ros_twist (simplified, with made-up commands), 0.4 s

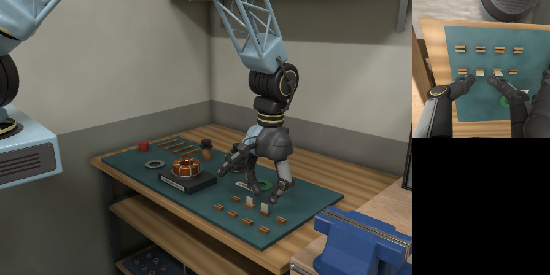R 596 -266 77, 0 6 -100, -4 100 6, 25, tips 0 -25 176, 30 125 157, 0 23 178, -30 124 157. Camera -25 -826 497, 59 74 -32, 78 -63 -3

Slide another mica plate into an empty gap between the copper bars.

twist: {linear: {x: -0.001, y: -0.002, z: -0.050}, angular: {x: 0.01, y: 0.02, z: 0.05}}
gripper: {position: 0.025}
thumb: {thumb_x: 0.000, thumb_y: 0.000, thumb_z: 0.000}
index: {index_x: 0.000, index_y: 0.000, index_z: 0.000}
middle: {middle_x: 0.000, middle_y: 0.000, middle_z: 0.000}
ring: {ring_x: 0.000, ring_y: 0.000, ring_z: 0.000}
